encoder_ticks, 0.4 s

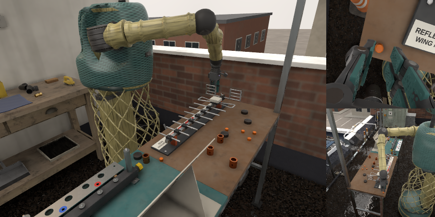R joints 99 -18 58 89 -79 -56 111, 514 367 68, 0 0 -100, -17 -99 0, 29. Torso joints 809. Base. Camera 888 -1019 616, -46 77 -44, 87 49 -5
3171,1849,2710,3059,1146,1408,3307,29,809,0,0,2048

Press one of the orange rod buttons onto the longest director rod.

3165,1845,2704,3051,1145,1412,3304,29,809,0,0,2048
